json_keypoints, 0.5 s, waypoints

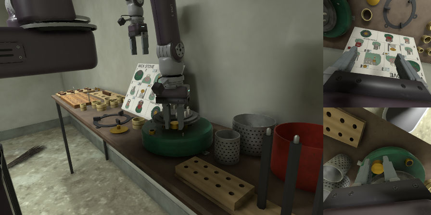R 345 -166 119, 0 -2 -100, -58 82 -1, 31. L 487 240 338, 0 -1 -100, 0 100 -1, 94. Base. Camera -36 -625 352, 57 77 -28, 80 -60 -6
{"right": {"points": [345.2, -163.9, 239.0, 359.7, -186.5, 119.3, 330.5, -145.0, 118.7]}, "left": {"points": [486.6, 241.3, 457.5, 486.6, 297.3, 337.1, 486.5, 183.3, 338.0]}, "base": [0.0, 0.0, 0.000]}

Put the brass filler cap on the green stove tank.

{"right": {"points": [318.8, -78.6, 254.9, 332.6, -93.6, 134.8, 303.8, -64.6, 134.9]}, "left": {"points": [486.7, 240.9, 457.5, 486.6, 297.9, 337.5, 486.5, 183.9, 337.5]}, "base": [-0.1, 0.0, 0.000]}
